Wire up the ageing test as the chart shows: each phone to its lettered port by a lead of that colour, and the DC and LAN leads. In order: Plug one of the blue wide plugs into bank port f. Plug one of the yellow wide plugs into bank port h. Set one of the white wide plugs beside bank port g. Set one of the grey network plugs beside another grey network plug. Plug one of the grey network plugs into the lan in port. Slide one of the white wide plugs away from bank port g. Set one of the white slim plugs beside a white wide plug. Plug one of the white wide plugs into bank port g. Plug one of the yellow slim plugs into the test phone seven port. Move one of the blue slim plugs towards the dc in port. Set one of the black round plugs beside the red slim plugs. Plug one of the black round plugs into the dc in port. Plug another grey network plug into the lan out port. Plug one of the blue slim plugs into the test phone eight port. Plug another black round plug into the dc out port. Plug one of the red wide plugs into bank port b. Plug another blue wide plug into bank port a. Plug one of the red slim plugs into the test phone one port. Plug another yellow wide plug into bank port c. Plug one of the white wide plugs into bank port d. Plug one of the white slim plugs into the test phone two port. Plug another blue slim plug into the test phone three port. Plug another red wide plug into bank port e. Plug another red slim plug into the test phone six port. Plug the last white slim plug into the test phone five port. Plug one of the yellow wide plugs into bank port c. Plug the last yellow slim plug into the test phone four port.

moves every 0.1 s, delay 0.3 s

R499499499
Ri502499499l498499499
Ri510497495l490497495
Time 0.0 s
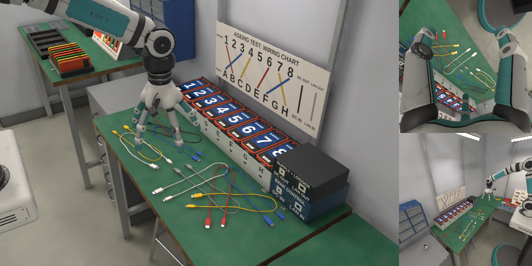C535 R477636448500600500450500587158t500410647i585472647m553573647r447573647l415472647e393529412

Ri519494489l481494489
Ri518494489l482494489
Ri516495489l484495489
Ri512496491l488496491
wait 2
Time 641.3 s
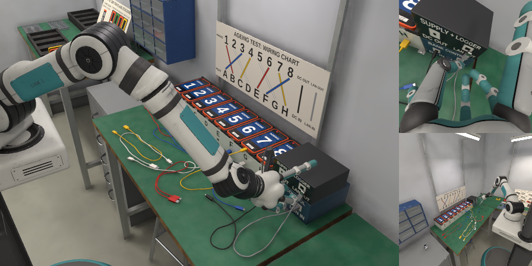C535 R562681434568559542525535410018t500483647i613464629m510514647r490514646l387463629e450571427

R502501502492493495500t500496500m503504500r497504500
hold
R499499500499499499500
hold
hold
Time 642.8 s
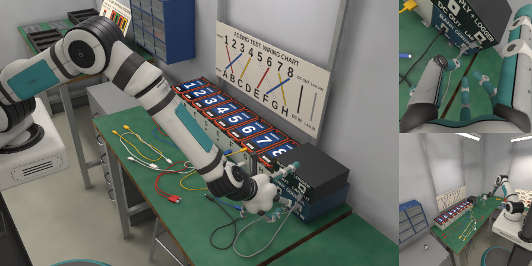C535 R554684428562569537537516408028t500479646i609464632m513518646r487518646l390465632e448568426

R487509493506521518500t500502499i502499498m498498499r502498499l497499497
R487510493505522517500t500501500i503499497m499499500r501499500l496499496
R487511493505522517500t500502499i502499498m499498499l497499497
R488512493504523517500t500499501m500500501r500501501l496499496
R488512492503524516500m500500501r501500500
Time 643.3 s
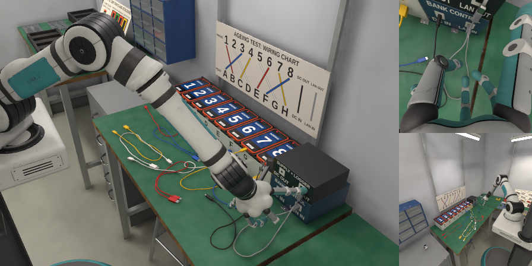C535 R548690425547584527492534406026t500479646i610464632m512517646r487517646l391464633e447567428

R487513492502525516500r500500501
R487513491501526516500i502500498m500499500r500499500
R486514491500527517500t500504498i501500499m498497498r502497498l497499497
R487515491499525515500t500501499i502500498m499499499r501499499l496499496
R490517493498520511500t500503499i501500499m498497499r502497499l497499497
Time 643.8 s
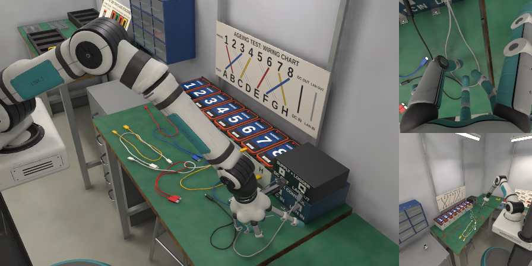C535 R541698420529595516444530423026t500479647i611464631m512517647r488517647l391464633e450569429

R493519496499513507500t500505498i498500501m497495498r503495498l501500501
R496520499t500506498i495501504m496495498l504501503
R497516499i494502505r503497498l506502505
R495509497t500496503i505499496m503504502r498504502l495499495
R491504492i507498494
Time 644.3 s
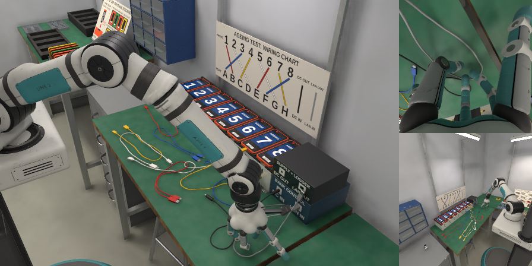C535 R536708416512599508416514448016t500484644i607465634m509512645r490513645l392465634e454577430

R486501489i506498495l493498494
R485499487i505498495
R484499486t500499500m501502501r499501501l497499498
R484499486m501503501l497499497
R484499486i504499496r499502501
